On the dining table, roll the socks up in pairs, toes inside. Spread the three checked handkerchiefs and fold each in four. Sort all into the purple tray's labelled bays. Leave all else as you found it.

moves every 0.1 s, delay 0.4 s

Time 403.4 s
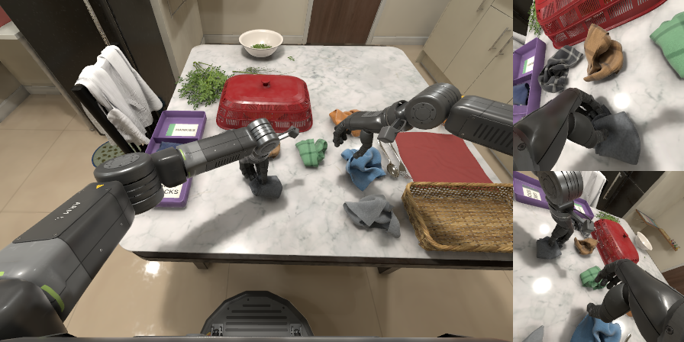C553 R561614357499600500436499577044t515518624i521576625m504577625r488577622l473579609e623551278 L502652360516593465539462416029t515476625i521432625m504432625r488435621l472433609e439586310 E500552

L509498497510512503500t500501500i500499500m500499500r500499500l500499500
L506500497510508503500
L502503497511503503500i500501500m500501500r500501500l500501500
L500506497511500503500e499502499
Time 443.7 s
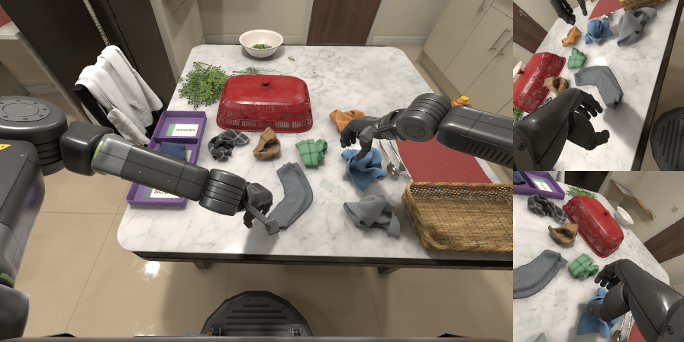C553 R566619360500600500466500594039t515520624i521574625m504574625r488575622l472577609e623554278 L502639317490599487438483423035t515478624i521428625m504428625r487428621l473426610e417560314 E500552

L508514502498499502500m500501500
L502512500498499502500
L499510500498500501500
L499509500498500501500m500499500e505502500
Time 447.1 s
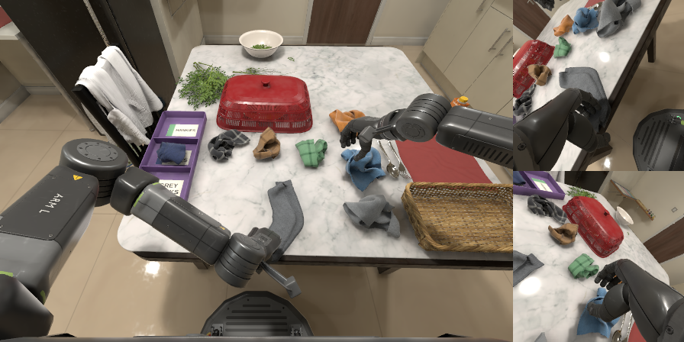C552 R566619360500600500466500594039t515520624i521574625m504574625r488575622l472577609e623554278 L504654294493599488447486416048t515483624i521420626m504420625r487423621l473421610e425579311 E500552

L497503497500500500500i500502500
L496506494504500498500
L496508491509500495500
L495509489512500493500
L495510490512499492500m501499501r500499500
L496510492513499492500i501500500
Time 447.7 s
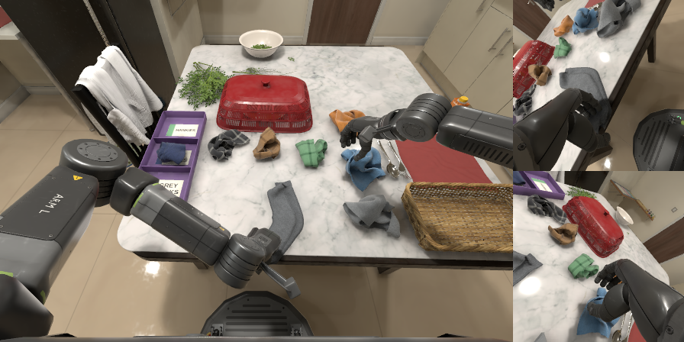C553 R566619360500600500466500594039t515520624i521574625m504574625r488575622l472577609e623554278 L503654294494599491447489416045t515483624i521423625m504423625r487423621l473421610e424580311 E500552

L496510494513500492500t500501500i500499500m501499501r500499500l500499500
L497510495513501492500e488526479
L497510496514500491500e484529474
L497510497513500491500e484528472
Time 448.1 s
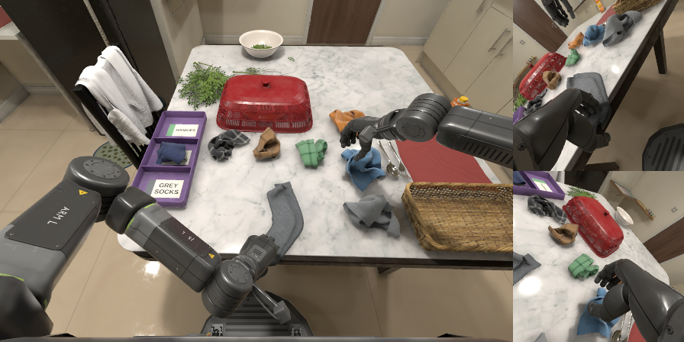C552 R566619360500600500466500594039t515520624i521574625m504574625r488575622l472577609e623554278 L503656292506599511448512416046t515484624i521423625m504422625r487422621l473421610e422588306 E500552

L498510498513500491500m500500501e485525472
L499510499513500492500e486523472
L499510500513500492500m500501501e488521473
L499509500512500492500e490518474
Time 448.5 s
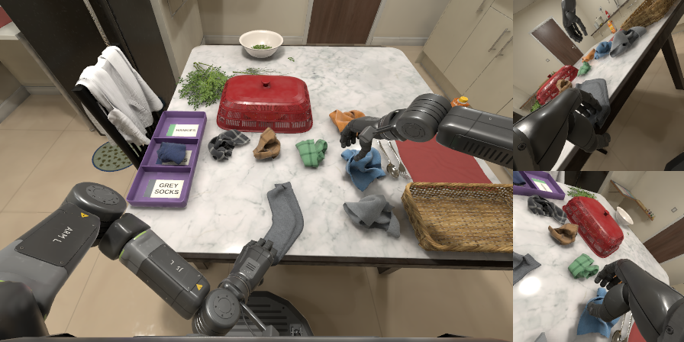C552 R566619360500600500466500594039t515520624i521574625m504574625r488575622l472577609e623554278 L503658292517594528450533420047t515484624i521422625m504421625r487422621l472420610e418596300 E500552

L499508501511501492500t500498500i500502500m500503501r500502500l500501500e491516476
L500506502508501495500t501495500i500503500m500502500r500505500l500505500e495510484
L500504502505500497500t500498500i500502500r500502500l500500499e499505493
L500502503502500498500t500497500i500502500r500504500l500504500
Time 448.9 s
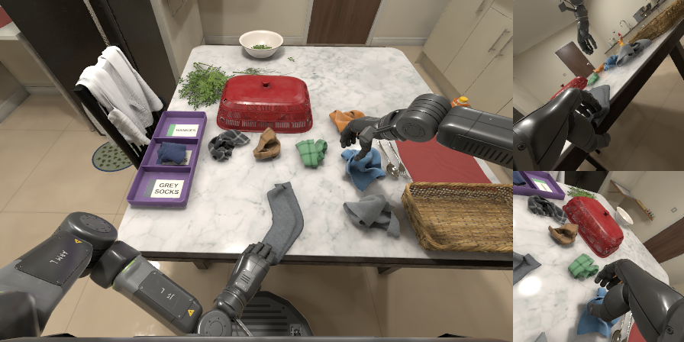C552 R566619360500600500466500594039t515520624i521574625m504574625r488575622l472577609e623554278 L503660292529583548456556430048t515484624i521422625m504420625r487422621l472420610e412607286 E500552

L500501503502500498500t501488498i500507499m500504499l500503500
L500500503502500499500t500496500i500505500m500505500r500504500l500504500
L500500503501500499500t500498500i500504500r500505500l500504500
L500499503497500502500t499501501i500504500m500504501
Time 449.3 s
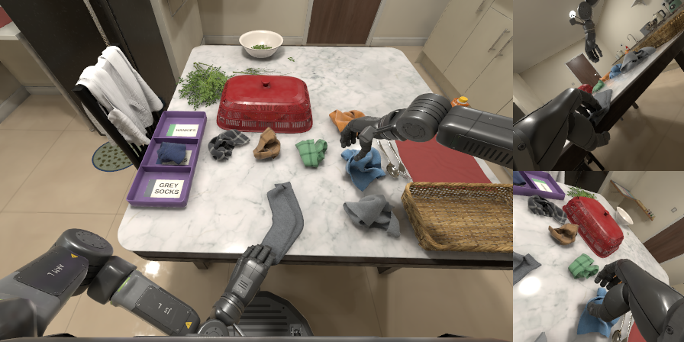C552 R566619360500600500466500594039t515520624i521574625m504574625r488575622l472577609e623554278 L504661293534576555459565436044t515481624i521423625m504421625r487425621l472422609e411610282 E500552

L500498503492500505500t500498500i500505500m500504500r500504500l500504500
L500497504489499506500t500497500m500505500r500503500l500503500
L500497504489499507500t500497500i500505500m500505500r500505500l500504500
L500497504489500507500t500497500i500505500
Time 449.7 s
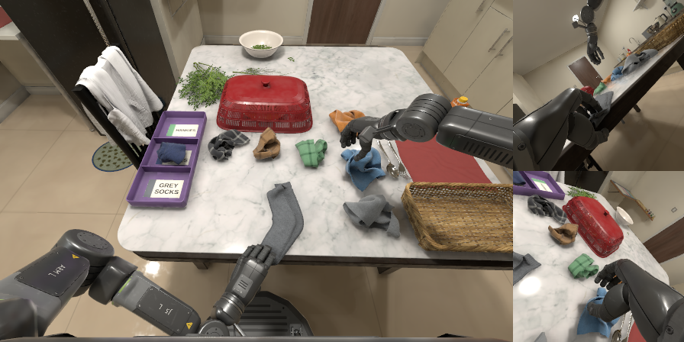C552 R566619360500600500466500594039t515520624i521574625m504574625r488575622l472577609e623554278 L504660294535574557460567437034t515476624i521427625m504425625r487429622l472427609e411610282 E500552

L500498503488500507500t500497500i500505500m500504500r500504500l500504500e502491512
L500498504487500508500t500497500i500505500m500504500
L501498504487500508500t500497500i500506500m500504500r500504500l500504500
L501499504486500509500t500497500i500506499m500504500
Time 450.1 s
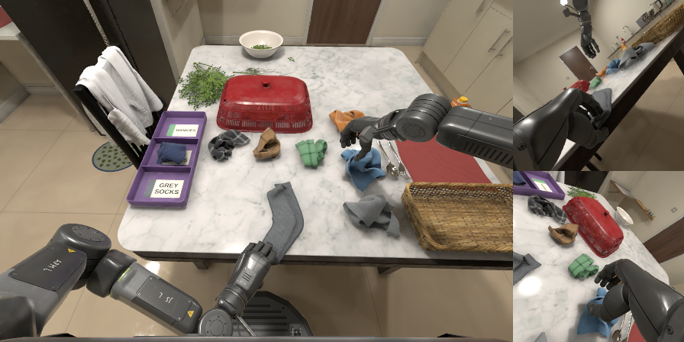C552 R566619360500600500466500594039t515520624i521574625m504574625r488575622l472577609e623554278 L505658295528584547455555429027t515473624i521432625m504430625r487434622l472432609e410608284 E500552

L500500503487500508500t500497500i500504499m500504500
L499501502491500506500i500501499m500504500
Lm500504500
Lt499501500i500499500m500502500r500501500l500501500
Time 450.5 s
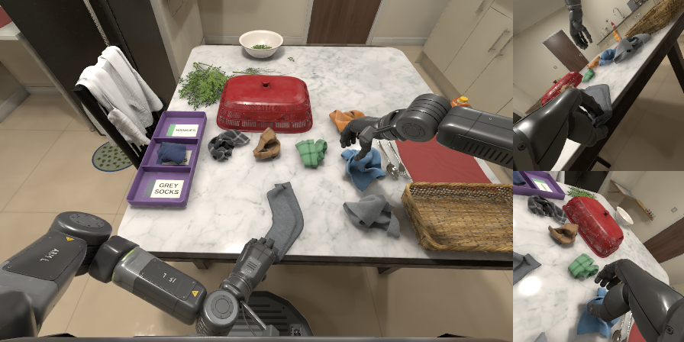C552 R566619360500600500466500594039t515520624i521574625m504574625r488575622l472577609e623554278 L505657295520593532451538422019t516469624i521436626m504433625r487438622l472436609e411605289 E500552

Lt500494498i500503500m500501500r500502500l500502500
Lt499500500i500500501m500499500r501500500l501500500
Lt500499500m500501500r500501500l500501500
Lt501491497i500504498m500503499l500501500
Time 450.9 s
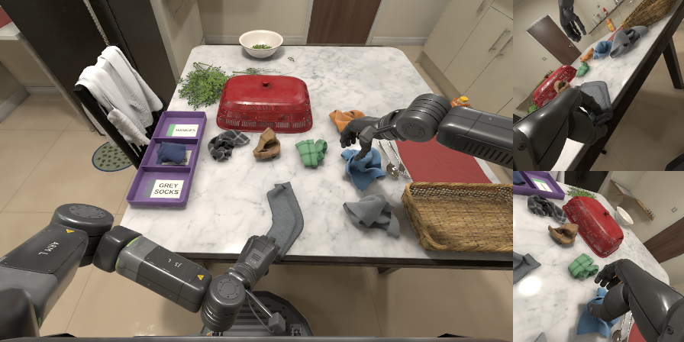C552 R566619360500600500466500594039t515520624i521574625m504574625r488575622l472577609e623554278 L506656296514596523448527419015t515467624i521437625m504436625r487440622l472438609e412602292 E500552

L498503500498500501500t502482494i499509497m500506499
L499502502494500503500t500504501i500499500m500499500
L500501504491499506500t499506503i500498501m500503501r500502500l500502500e507491512
L501500504489499507500t500503501i500499500m500499501r500501500l501500500
L501500504490500506500t500504501i500497501m500498501l500501500
L500500503492500504500t500499501i500501501m500502501r500502500l500502500
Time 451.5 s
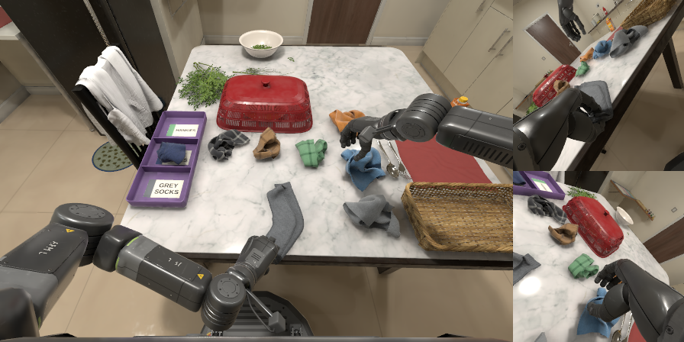C552 R566619360500600500466500594039t515520624i521574625m504574625r488575622l472577609e623554278 L506656296514597522448526418002t516456621i521440624m504438624r487441622l472439609e412602292 E500552

L499500502495500503500r500505500l500505500
L499501502496500503500t500496500i500501501r500505500l500506500
L498501501497500502500t500495500i500502501m500503501r500505500l500506500
Lt500495500i500503501m500503501r500506500l500506500
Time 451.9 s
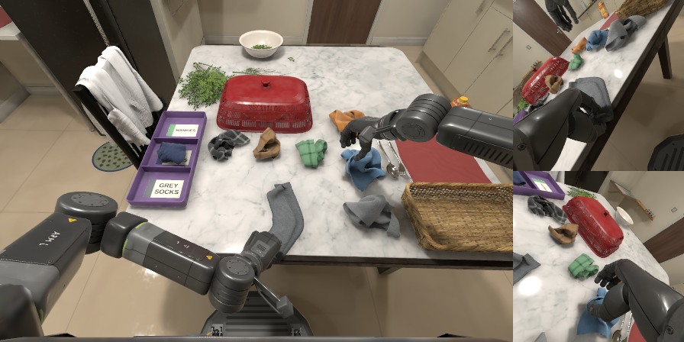C552 R566619360500600500466500594039t515520624i521574625m504574625r488575622l472577609e623554278 L506656297505600508447509416008t515464624i521441624m504440624r487443622l472441609e415598297 E500552

Lt500495500i500503501m500504501r500506500l500505500
Lt500493499i500505500m500504500
L498503499499499501500t500492499i500507499m500505500
Lt500497499i500505499m500505500
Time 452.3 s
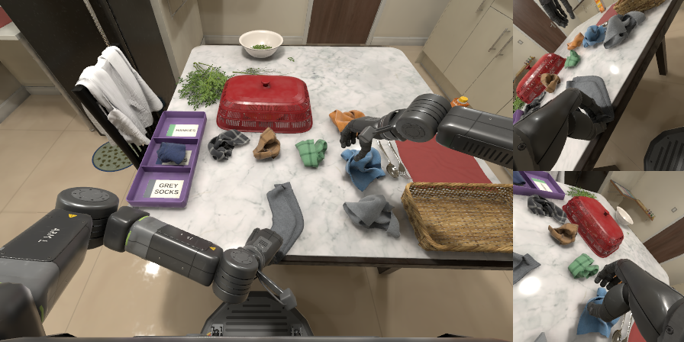C552 R566619360500600500466500594039t515520624i521574625m504574625r488575622l472577609e623554278 L506655297503600504447505416002t515461625i521444626m504443625r487449622l472448610e416597299 E500552

Lt500490497i500506498m500502499
Lt502477491i499512495m500504497
Lt503465485i498518492m500507496
Lt504461482i498520491m501509496
